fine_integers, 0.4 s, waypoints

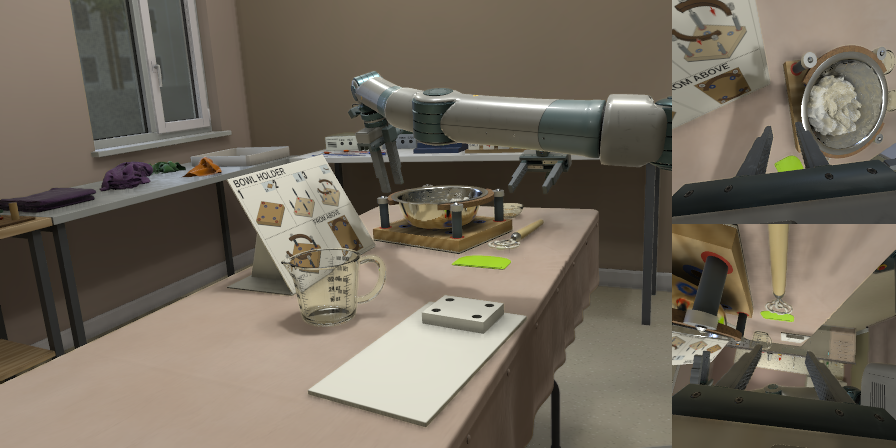R 541 -151 141, -11 92 -37, -99 -11 0, 80. L 793 111 184, -1 -26 -97, -4 -97 26, 42. Base. Camera -212 1343 445, 69 -69 -22, -72 -69 -8
54097,-15071,14145,-15796,14104,10748,8011,79267,11060,18387,28828,-565,-67,4241,0,0,0

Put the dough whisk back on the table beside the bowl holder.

53917,-15084,14510,-15789,14066,10809,8011,79289,11052,18378,28821,-565,-68,4241,0,4,-1
